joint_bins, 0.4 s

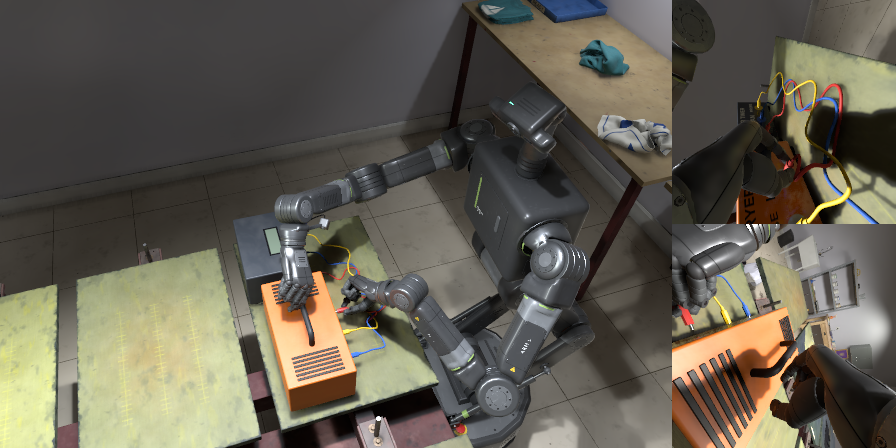R joints 76 0 -43 55 73 -75 -79, 621 81 170, 50 17 -85, -32 95 0, 16, tips 15 24 124, 15 69 125, 6 43 74, -10 40 66, -21 39 59. L joints 34 28 -38 122 41 -70 -48, 466 58 55, 67 3 -74, -2 100 1, 0, tips 15 -36 124, 16 -57 125, 7 -45 63, -10 -42 56, -22 -42 51. Torso joints 302. Base. Camera 712 876 1286, -17 -66 -73, -97 25 1

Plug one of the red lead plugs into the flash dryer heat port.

128 128 128 128 128 128 128 44 128 128 128 128 128 128 128 128 128 128 128 128 128 128 128 126 127 128 130 121 129 132 0 129 127 128 128 128 128 128 128 128 128 128 128 128 128 128 128 128 128 128
